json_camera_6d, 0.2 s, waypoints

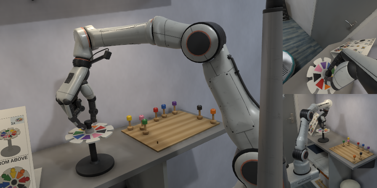R -191 98 829, 29 87 40, -66 49 -57, 10, tips 22 44 177, 22 90 178, 9 62 92, -14 58 82, -31 59 74. Base. Camera 469, -10 -96 -26
{"arm": {"position": [-0.191, 0.098, 0.829], "rotation": [0.693, 0.100, -0.713, -0.659, 0.488, -0.572], "gripper": 0.010, "thumb": [0.022, 0.044, 0.177], "index": [0.022, 0.090, 0.178], "middle": [0.009, 0.062, 0.092], "ring": [-0.014, 0.058, 0.082], "little": [-0.031, 0.059, 0.074]}, "base": [0.000, 0.000, 0.000]}

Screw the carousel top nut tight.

{"arm": {"position": [-0.193, 0.096, 0.829], "rotation": [0.409, 0.197, -0.891, -0.855, 0.423, -0.299], "gripper": 0.000, "thumb": [0.022, 0.054, 0.174], "index": [0.023, 0.080, 0.175], "middle": [0.009, 0.062, 0.090], "ring": [-0.014, 0.060, 0.081], "little": [-0.031, 0.059, 0.072]}, "base": [0.000, 0.000, 0.000]}
